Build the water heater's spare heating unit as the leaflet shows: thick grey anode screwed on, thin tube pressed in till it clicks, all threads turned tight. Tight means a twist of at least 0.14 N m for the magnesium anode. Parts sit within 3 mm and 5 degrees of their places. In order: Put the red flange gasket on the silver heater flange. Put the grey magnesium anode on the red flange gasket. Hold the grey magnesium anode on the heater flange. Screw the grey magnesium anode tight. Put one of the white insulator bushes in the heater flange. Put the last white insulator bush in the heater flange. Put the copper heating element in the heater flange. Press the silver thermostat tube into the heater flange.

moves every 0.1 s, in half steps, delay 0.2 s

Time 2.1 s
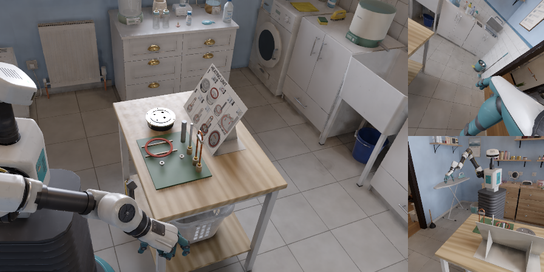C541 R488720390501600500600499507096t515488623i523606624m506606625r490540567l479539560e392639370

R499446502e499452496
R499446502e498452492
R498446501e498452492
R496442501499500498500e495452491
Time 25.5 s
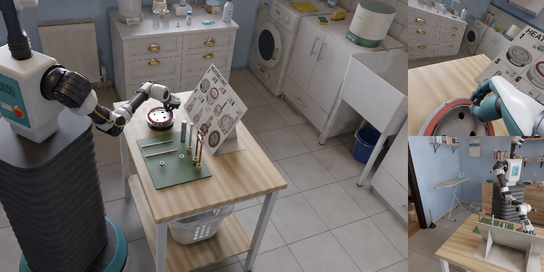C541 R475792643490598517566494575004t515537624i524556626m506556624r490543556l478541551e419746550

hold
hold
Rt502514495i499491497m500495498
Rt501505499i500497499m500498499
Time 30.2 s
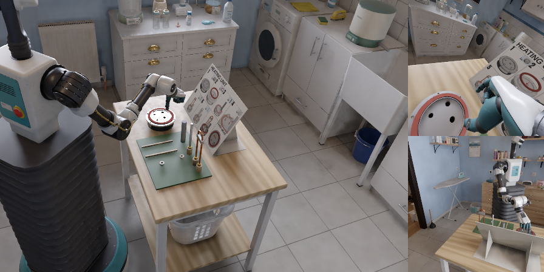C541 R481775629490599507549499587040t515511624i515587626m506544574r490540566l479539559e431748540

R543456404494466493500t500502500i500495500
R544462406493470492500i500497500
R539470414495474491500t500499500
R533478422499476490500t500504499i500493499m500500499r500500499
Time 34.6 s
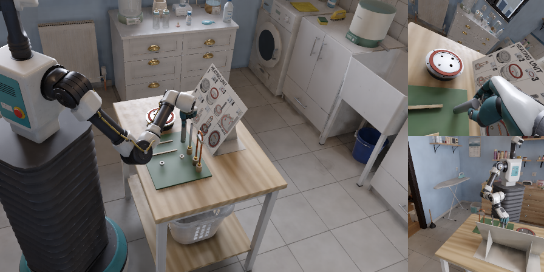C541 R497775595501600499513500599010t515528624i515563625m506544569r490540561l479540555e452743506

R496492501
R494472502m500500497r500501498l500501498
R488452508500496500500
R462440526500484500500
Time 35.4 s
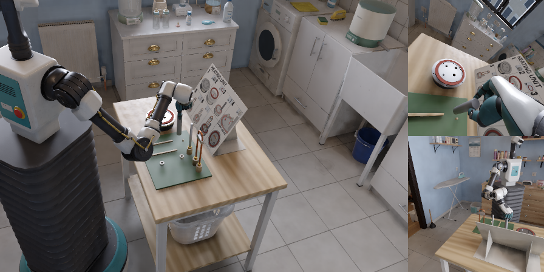C541 R487764602500600500498500600011t515529624i515563625m507545563r490541557l478541551e450744515

R409468572500462500500
R415482566500470500500
R424490560500480500500
R440504544501488502500
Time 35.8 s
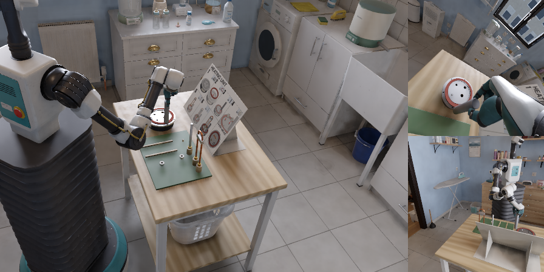C541 R470758615500600500474500597011t515529624i515563625m507545563r490542556l478542551e440746534

R457510531
R477514515
R489506505
hold
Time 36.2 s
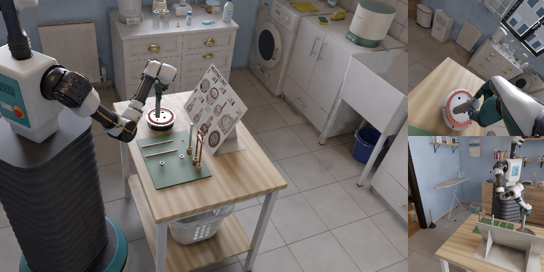C541 R462760622499600500469500595011t515529624i515563625m507545563r490542556l478542551e431746542

R498498499
hold
hold
hold
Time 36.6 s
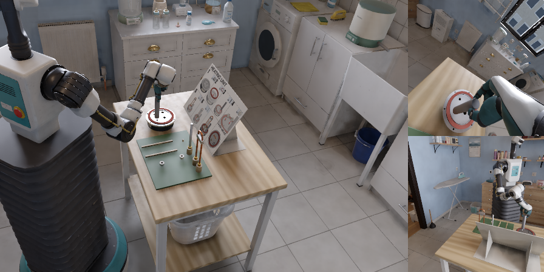C541 R462760622499600500469500595011t515529624i515563625m507545563r490542556l478542551e431747542

hold
R498498499
R499502498
R499506496
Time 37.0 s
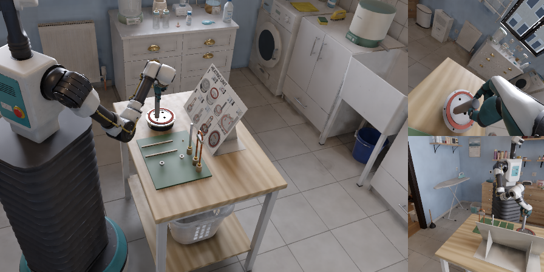C541 R462761622499600500469500595011t515529624i515563625m507545563r490542556l478542551e431747542

R499506496
R499504498
R499504498
R498504499
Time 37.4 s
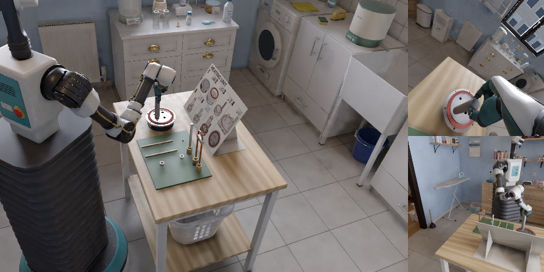C541 R462762622499600500469500595011t515529624i515563625m507545563r490542556l478542551e431747541

R496504499
R496504499
R494504500499500498500
R494504500
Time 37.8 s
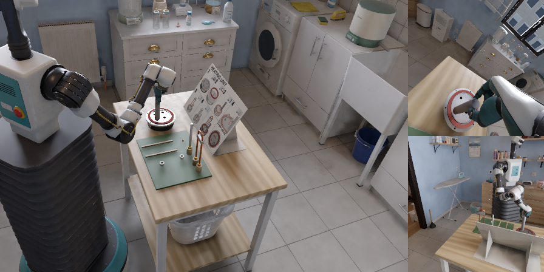C541 R462764622499600500469500595011t515529624i515563625m507545563r490542556l478542551e431747541

R492502500
hold
R498496499
hold
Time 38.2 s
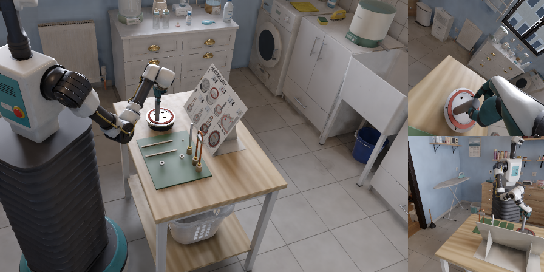C541 R461765622500600500469500595010t515529624i515564625m507545563r490542556l478542551e429748541

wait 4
Rt501509498i502491498
Rt500500499i500500499m500500502r500500501l500500501
Rt500495500i500505500r500499502l500499502
Rt496496500i503504500m500500503r500499503
Rt491499500i509501500m500500503l501499502
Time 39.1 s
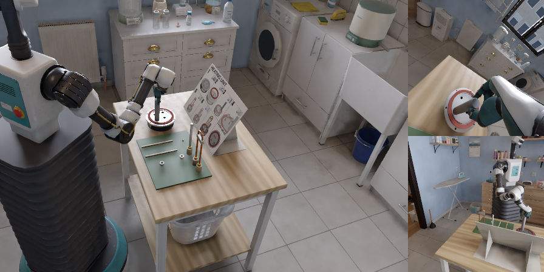C541 R462764622500600500469500595012t515528624i515565625m507545564r490542557l478541552e430748541

Rt486504500i513496500r500500502l501500502
Rt487507500i513493500m500500502r500500502
Rt493508500i506492500
Rt501509500i499491499l500500501
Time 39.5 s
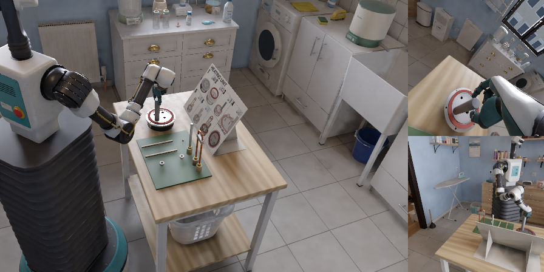C541 R462765622500600500469500595011t501529624i529564625m507545567r490541560l479541554e430748541

Rt507510499i494490497m500500501r500500501
Rt508510499i494490497
Rt508505500i495493498l500500501
Rt509505500m500500501
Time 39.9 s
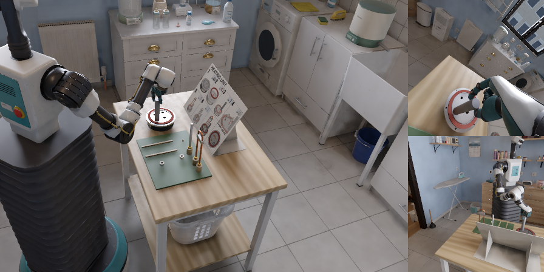C541 R461765622500600500469500595001t501536624i528558625m507545569r490541561l478541555e430748541

Rt510505499i495494497
Rt510505498i494493497
Rt511506498i494493497
Rt511507498i494492497r500500501
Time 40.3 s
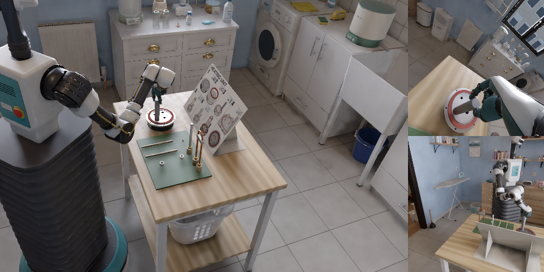C541 R461764622500600500469500595004t504533624i526561626m507545569r490541562l478541556e430748541

Rt510508497i494492497
Rt509509497
hold
Rt503498500i499502500
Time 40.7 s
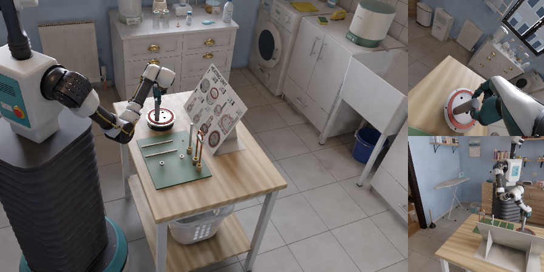C541 R462765622500600500469500595010t511529624i517564626m507545569r490541562l478541556e430748541

Rt501496500i499505500
Rt499496500i501504500
Rt493498500i506501500
Rt488503500i512497500
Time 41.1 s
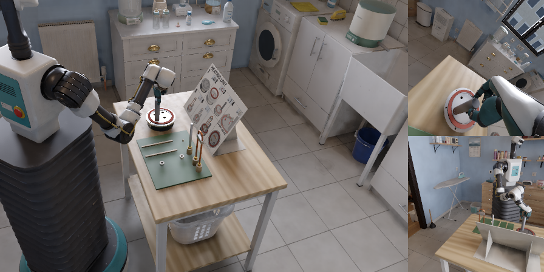C541 R462765622500600500469500595014t515526624i515567626m507545569r490541562l478541556e430748541

Rt486507500i513494500
Rt490508500i509493500
Rt498508499i502492499
Rt505510499i496490498
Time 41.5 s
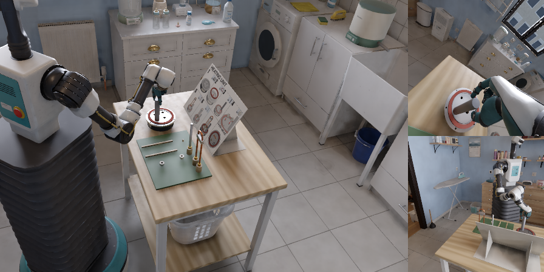C541 R462765622500600500469500595010t501529624i529564626m507545569r490541562l478541556e430748541

Rt509510499i494489497
Rt509505500i495493498
hold
Rt509505499i495494497
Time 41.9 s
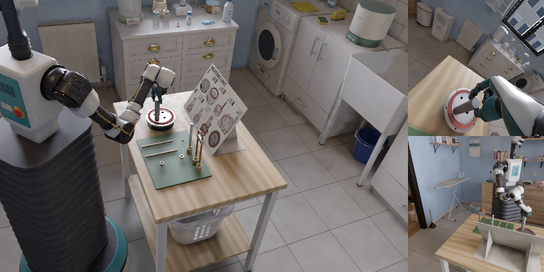C541 R461764622500600500469500595001t502535624i528558626m507545569r490541562l478541556e430748541

Rt510505499i495494497
Rt511506498i494493497
Rt511506498i494493497
Rt511507497i494492497
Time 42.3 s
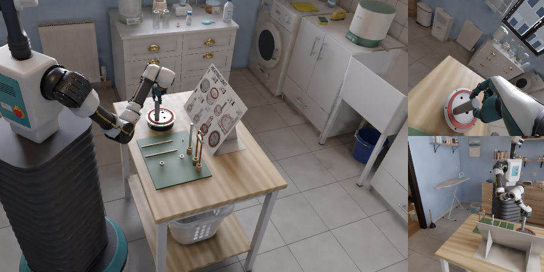C541 R461765622500600500469500595005t505533624i525561626m507545569r490541562l478541556e430748541

Rt510509497i495491497
hold
Rt503499500i497501500
Rt502496500i499504500
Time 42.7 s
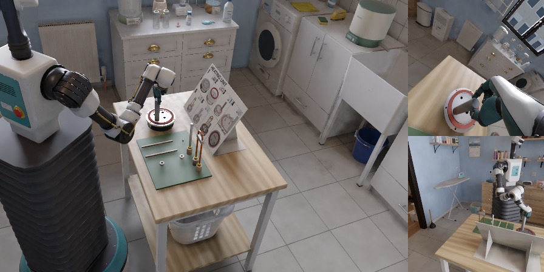C541 R462765622500600500469500595010t512529624i517564626m507545569r490541562l478541556e430748541

Rt501496500i500504500
Rt497497500i505502500
Rt490501500i510499500
Rt486505500i513495500
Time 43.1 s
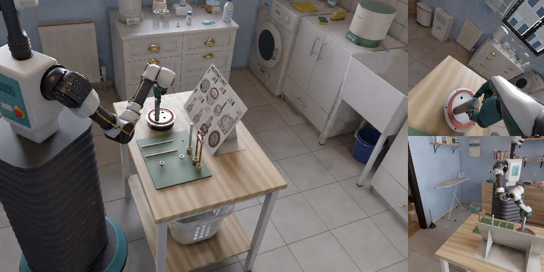C541 R461764622500600500469500595016t514526624i516567626m507545570r490541562l478541556e430748541

Rt487508500i511493500
Rt495508499i505492499
Rt503510499i498491498
Rt508510499i494490497
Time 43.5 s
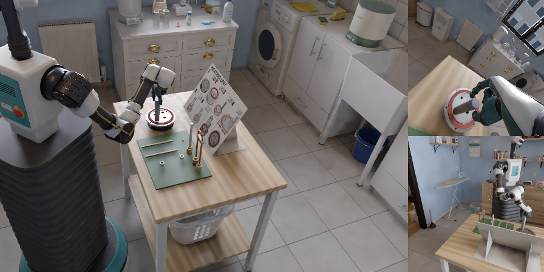C541 R462765622500600500469500595006t499532624i531561626m507545570r490541562l478541556e430748541

Rt509506500
hold
Rt509505500i496493498
Rt509505499i494494498
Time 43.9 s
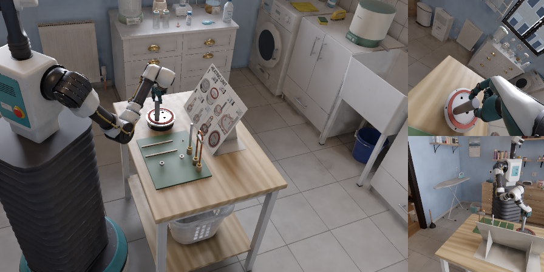C541 R461764622500600500469500595002t502535624i528559625m507545570r490541562l478541556e430748541

Rt510505498i493494497
Rt511506498i493493497
Rt511507498i494492497
Rt510509497i495491497
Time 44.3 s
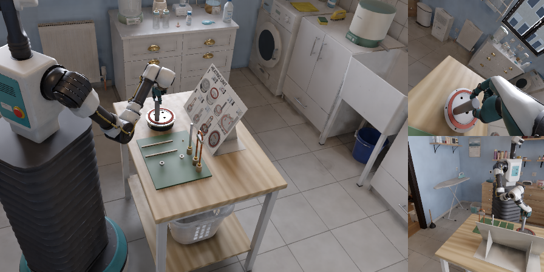C541 R461764622500600500469500595007t505532624i523562626m507545570r490541562l478541556e430748541

Rt509510497
Rt504500499i497500499
Rt503497500i499503500
Rt502496500i500504500
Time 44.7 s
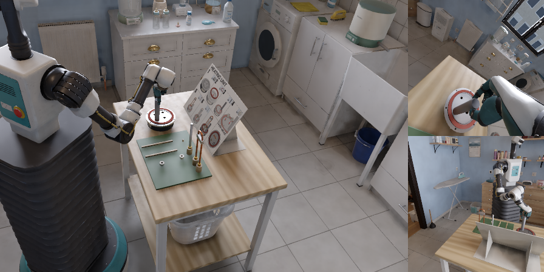C541 R462765622500600500469500595010t513529624i516564626m507545570r490541562l478541556e430748541

Rt499497500i503503500
Rt492499500i507500500
Rt487504500i512497500
Rt486507500i513493500
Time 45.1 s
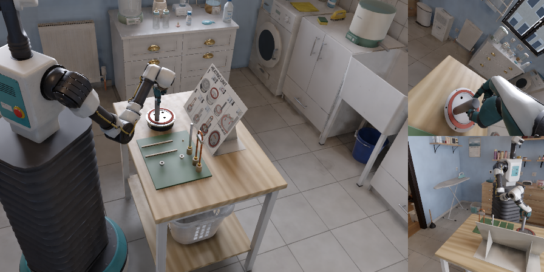C541 R462764622500600500469500595016t514525624i517568626m507545570r490541562l478541556e430748541

Rt492508500i508493500
Rt500509500i501492499
Rt506510499i495490498
Rt508510499i494490497
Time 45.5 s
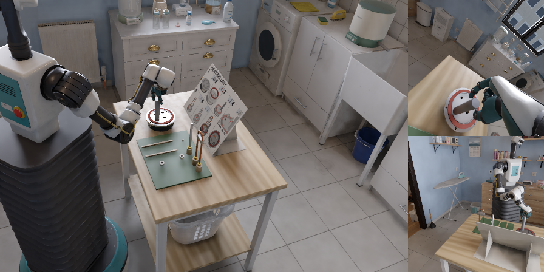C541 R462765622500600500469500595006t499532624i531561626m507545570r490541562l478541556e430748541

Rt508505500i495493498
Rt508505499
Rt509505499i495494497
Rt510505498i494494497
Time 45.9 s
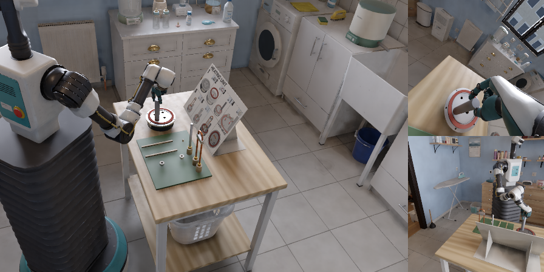C541 R461764622500600500469500595002t502535624i528559626m507545570r490541562l478541556e430748541

Rt511506498i493494497
Rt511507498i494493497
Rt511508497i495492497
Ri496491497
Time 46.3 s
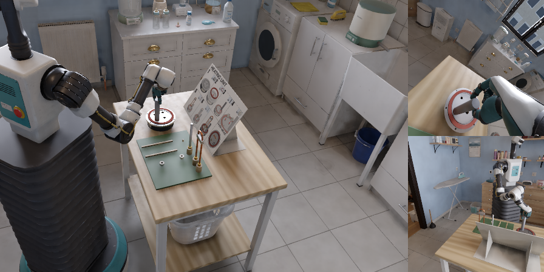C541 R461765622500600500469500595008t507531624i522562626m507545570r490541562l478541556e430748541

R498496499t508510497
Rt503499500i498501500
Rt501496500i499504500
Rt500496500i501504500
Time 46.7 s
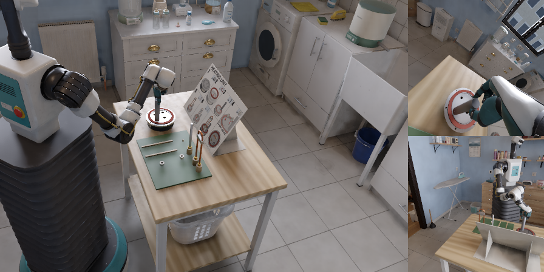C541 R462765622500600500469500595011t514529624i516564626m507545570r490541562l478541556e430748541

Rt495498500i505502500
Rt489502500i511498500
Rt486506500i513494500
Rt489508500i510492500
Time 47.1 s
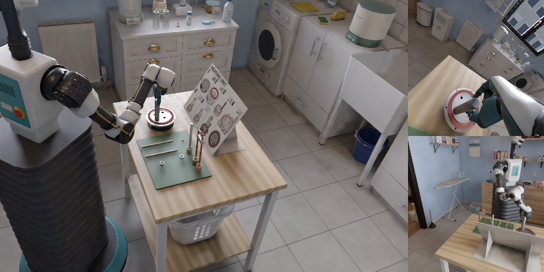C541 R462765622500600500469500595016t512525624i519568626m507545570r490541562l478541556e430748541

Rt496508499i503492499
Rt504509499i497491498
Rt508510499i494490497
Rt509506500i495492498
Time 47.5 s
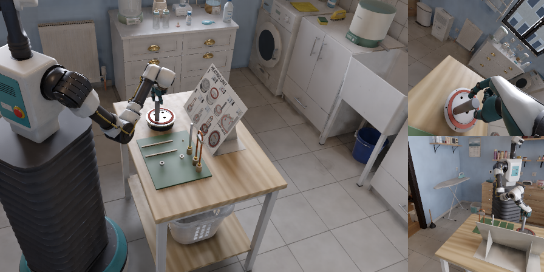C541 R462765622500600500469500595003t500534624i530559625m507545570r490541562l478541556e430748541

Ri495493498
Rt509505499
R498498499t509505499i494493497
Rt511505498i494493497
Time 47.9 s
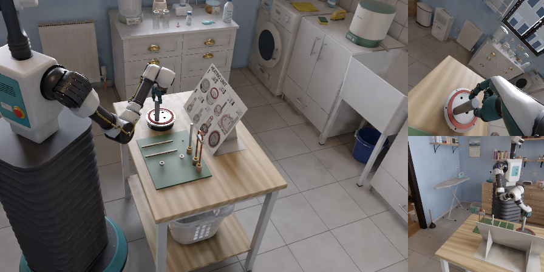C541 R462764622500600500469500595002t502535624i527559626m507545570r490541562l478541556e430748541

Rt511506498i493493497
Rt511507498i494492497
Rt510509498i495491497
Rt509510497
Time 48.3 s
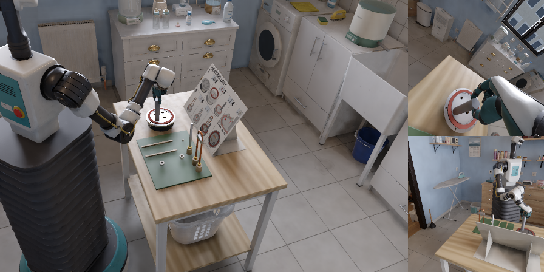C541 R462765622500600500469500595008t508531624i521563626m507545570r490541562l478541556e430748541

Rt504499499i497500499
Rt503497499i499503499
Rt501496500i499504500
Rt497497500i503503500
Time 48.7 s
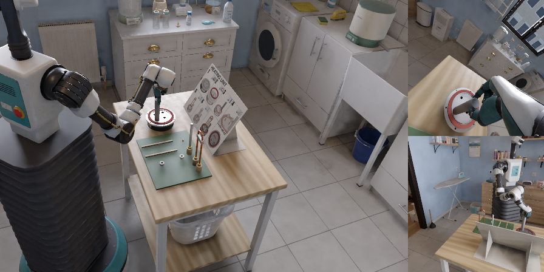C541 R462765622500600500469500595012t514528624i515565626m507545570r490541562l478541556e430748541

Rt491500500i509500500
Rt486504500i513496500
Rt487507500i513493500
Rt493508500i506492500
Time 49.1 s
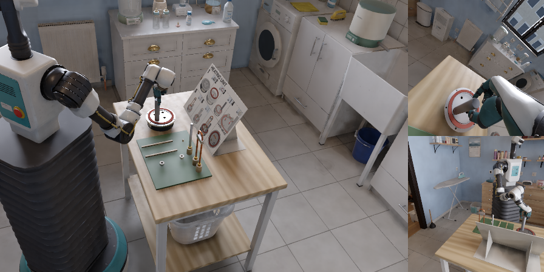C541 R462765622500600500469500595016t509526624i521567625m507545570r490541562l478541556e430748541

Rt501509500i499491499
Rt507511499i494490497
Rt508510499i494490497
Rt509505500i496493498
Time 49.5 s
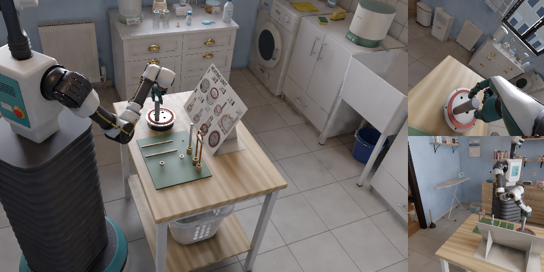C541 R462765622500600500469500595002t500535624i529559625m507545570r490541562l478541556e430748541

Ri496493498
Rt510504499i495494497
Rt510505498i494493497
Rt510506498i493493497
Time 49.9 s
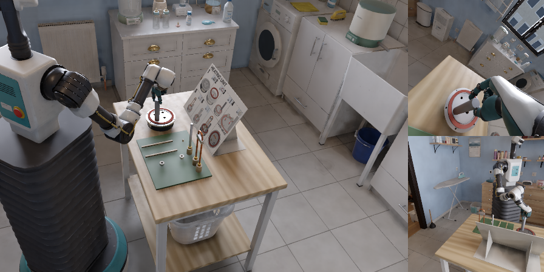C541 R462765622500600500469500595003t503534625i527559626m507545570r490541562l478541556e430748541

Rt511507498i494492497
Rt510508497i494492497
Rt510509497i496491497
hold
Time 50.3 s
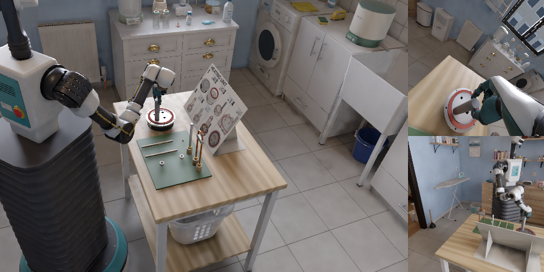C541 R462765622500600500469500595009t510530625i519563626m507545570r490541562l478541556e430748541

Rt503498500i499502500
Rt501495500i499505500
Rt499496500i501504500
Rt493498500i506501500
